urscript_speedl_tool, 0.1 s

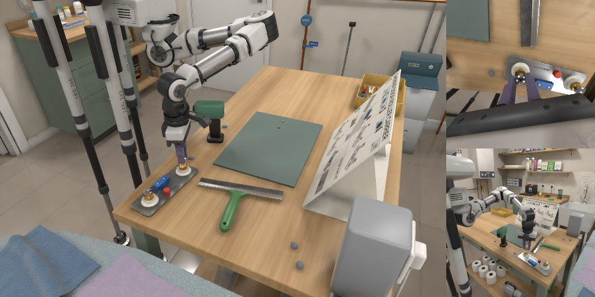R -139 554 740, 0 100 0, -9 0 -100, 21. Base. Camera 628, -2 58 81, 100 3 0

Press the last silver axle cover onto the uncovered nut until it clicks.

speedl(in_tool([-0.001, 0.005, 0.011, 0.00, 0.00, 0.00]), a=5)
rq_move(255)
set_base([0.000, 0.000, 0.00])
